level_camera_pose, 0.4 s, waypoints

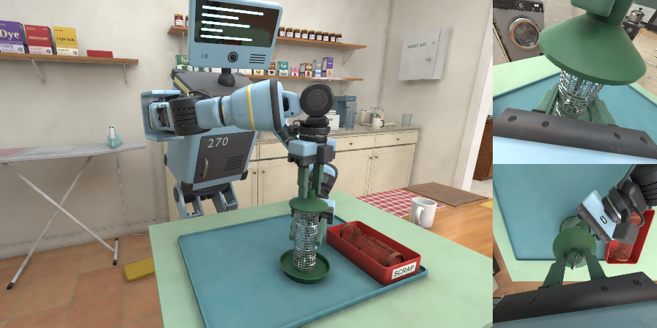R 150 216 578, -1 100 0, 81 0 59, 37. L 146 339 576, -37 41 -84, -92 0 40, 54. Base. Camera 439, 0 25 97, 100 0 0
R537554395499600500581500559037 L537585394463541416408500540054 B500500500

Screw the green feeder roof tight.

R538554394499600500562500579037 L537586394464542417408500540045
